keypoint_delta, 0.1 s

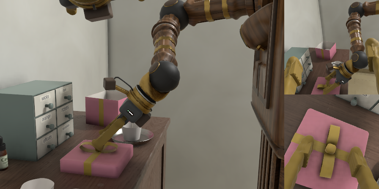R -91 251 701, -68 73 6, 9 0 100, 56. L -60 -54 510, 3 6 100, 98 -20 -2, 100. Camera 318, 0 20 98, 100 -1 0

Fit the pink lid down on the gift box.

R486515502501499499500499499 L500500500
